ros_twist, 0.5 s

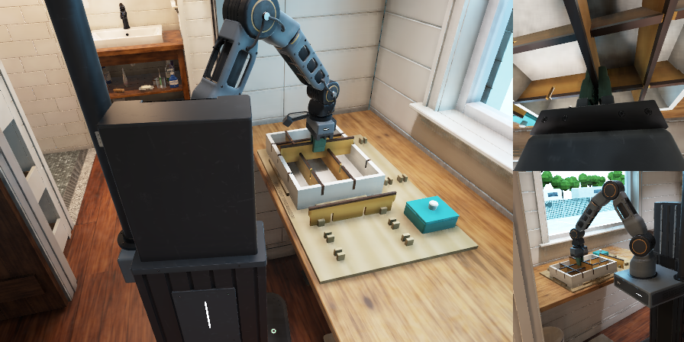R 280 -329 90, 0 2 -100, 98 18 0, 6. Base. Camera -661 -101 645, 83 -3 -56, -5 -100 -3

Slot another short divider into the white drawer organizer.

twist: {linear: {x: -0.002, y: 0.004, z: -0.046}, angular: {x: -0.03, y: -0.01, z: 0.00}}
gripper: {position: 0.000}
cmd_vel: {linear: {x: 0.000, y: 0.000}, angular: {z: 0.000}}
